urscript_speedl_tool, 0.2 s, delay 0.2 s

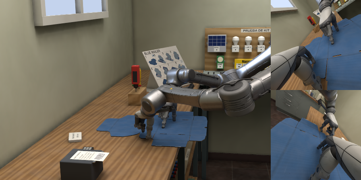R 146 552 1797, 1 100 -2, -55 -1 -84, 74, tips 9 -12 132, 16 110 135, 6 47 81, -11 44 71. L 27 553 1633, -6 98 17, 32 18 -93, 30, tips 14 -16 123, 17 -79 124, 7 -47 80, -11 -43 71. Base. Camera 566, -1 21 98, 100 3 0

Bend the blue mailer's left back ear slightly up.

speedl(in_tool([0.000, 0.000, 0.000, 0.00, 0.00, 0.00]), a=5) # right
rq_move(113) # right
set_thumb([0.000, 0.000, 0.000]) # right
set_index([0.000, 0.000, 0.000]) # right
set_middle([0.000, 0.000, 0.000]) # right
set_ring([0.000, 0.000, 0.000]) # right
speedl(in_tool([0.015, -0.053, -0.060, 0.60, 0.03, 0.00]), a=5) # left
rq_move(218) # left
set_thumb([0.002, -0.015, -0.002]) # left
set_index([0.000, 0.000, 0.000]) # left
set_middle([0.000, 0.000, 0.000]) # left
set_ring([0.000, 0.000, 0.000]) # left
set_base([0.000, 0.000, 0.00])
